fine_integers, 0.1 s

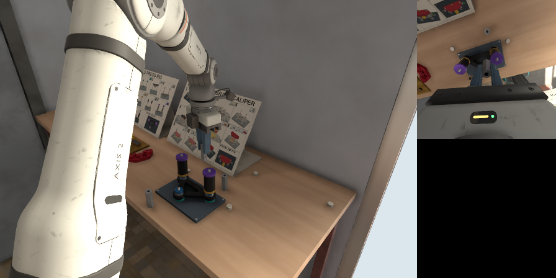R 558 221 184, 0 0 -100, -31 -95 0, 18. Base. Camera 46 -217 571, 68 56 -47, 63 -78 -1
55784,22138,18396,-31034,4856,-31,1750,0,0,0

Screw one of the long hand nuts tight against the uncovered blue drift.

51928,25319,15374,-31403,-607,-27,36,5,1,6
